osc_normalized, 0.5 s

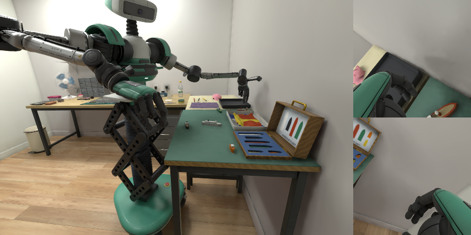R 414 -396 200, 25 2 -97, 96 9 25, 21, tips 14 29 124, 24 65 125, 7 65 126, -10 40 66, -21 39 60. L 560 538 86, -1 0 -100, -7 -100 0, 44, tips 15 -18 124, 24 -76 125, 6 -76 125, -10 -40 66, -22 -39 59. Base. Camera 659 -720 347, -46 84 -30, 88 47 -4

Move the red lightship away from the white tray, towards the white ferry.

[0.000, 0.000, 0.000, 0.000, 0.000, 0.000, 0.57, 0.000, 0.000, 0.000, 0.000, 0.000, 0.000, 0.000, 0.000, 0.000, 0.000, 0.000, 0.000, 0.000, 0.000, 0.000, 0.027, -0.047, -0.124, -0.001, 0.000, 0.015, 0.09, 0.000, 0.000, 0.000, 0.000, 0.000, 0.000, 0.000, 0.000, 0.000, 0.000, 0.000, 0.000, 0.000, 0.000, 0.000, 0.000, 0.000, 0.000]
